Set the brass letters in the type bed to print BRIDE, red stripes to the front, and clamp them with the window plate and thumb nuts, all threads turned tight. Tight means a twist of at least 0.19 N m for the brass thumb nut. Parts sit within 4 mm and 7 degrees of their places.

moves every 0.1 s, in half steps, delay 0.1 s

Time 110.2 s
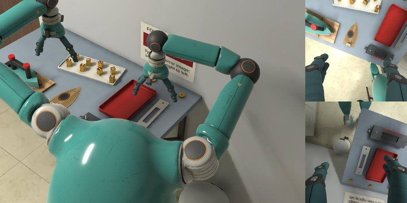C543 R509749520499600500404500530126t500425646i512574647m488574647e579702496 L416730553500600501596500471126t500575645i512426647m488426647e365697505

hold
B500501499
B499504497
B499509494
B498513491
B498517488
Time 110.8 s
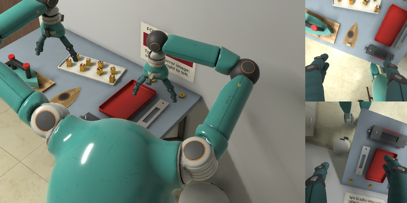C543 R507749520499600500405499531126t500425646i512574647m488574647e577702495 L415730554500600501595500470126t500575645i512426647m488426647e363697507

B497521485
B497525483
B497528480
B496531478
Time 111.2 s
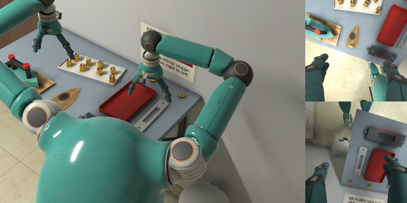C543 R501749521499600500407499536126t500425646i512574647m488574647e569702492 L410730559500600501594500465126t500575645i512426647m488426647e356697515

B496533477
B496535476
B496536474
B496537473
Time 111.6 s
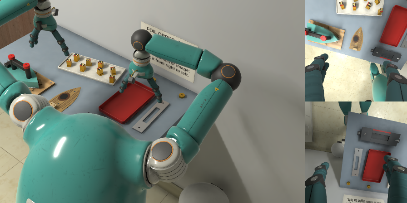C543 R492749522499600500410499543126t500425646i512574647m488574647e559702488 L405730567500600501591500458126t500575645i512426647m488426647e348697527

B495537473
B495537474
B496537474
B496537475
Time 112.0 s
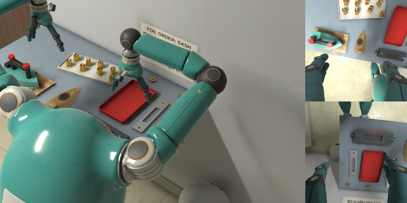C543 R484749523499600500413499549126t500425646i512574647m488574647e547702485 L400730575500600501588500452126t500575645i512426647m488426647e340697540

B496535476
B496533477
B496530478
B497527480
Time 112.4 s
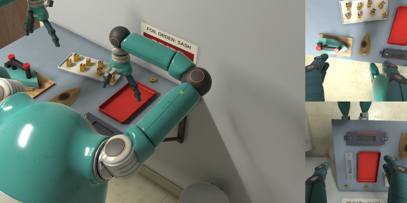C543 R476749526499600500417500556126t500425646i512574647m488574647e536702483 L396731583500600501584500446126t500575645i512426647m488426647e333697553

B497524483
B497520486
B498516488
B499512491
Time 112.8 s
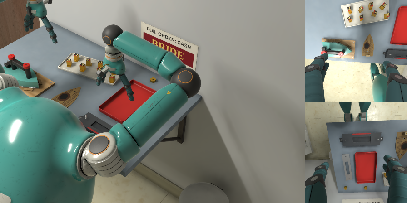C543 R471749527499600500420500560126t500425646i512574647m488574647e529702481 L394731589500600501581500441126t500575645i512426647m488426647e330697561

B499508494
B499504497
hold
hold
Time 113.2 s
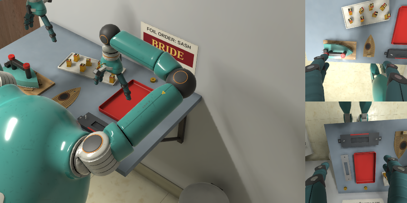C543 R469749528499600500421500561126t500425646i512574647m488574647e527702481 L393731591500600501580500440126t500575645i512426647m488426647e329697563

hold
hold
hold
hold
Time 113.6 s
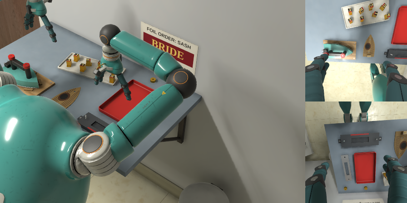C543 R469749528499600500421500561126t500425646i512574647m488574647e527702481 L393730590500600501580500440126t500575645i512426647m488426647e329697563

hold
R519500483 L516512502t500494500i500506500m500506500
R540500466 L537526505500504500500t500488500i500512500m500512500
R567500446 L562540506500512500500t500489500i500512500m500512500
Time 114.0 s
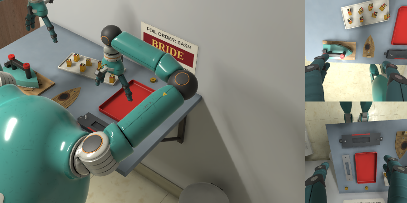C543 R473749524500600500421500561126t500425646i512574647m488574647e531703477 L397733591500600501579500439119t500569646i512433647m488433647e331696564

R587500430 L580552508500522500500t500490500i500511500m500511500
R598500419e558508383 L590562510500532500500t500493500i500511500m500511500
R599500415e549508371 L596566512500540500500t500494500i500511500m500511500
R599500415e536512366 L596566512500542500500t500495500i500511500m500511500e582500537
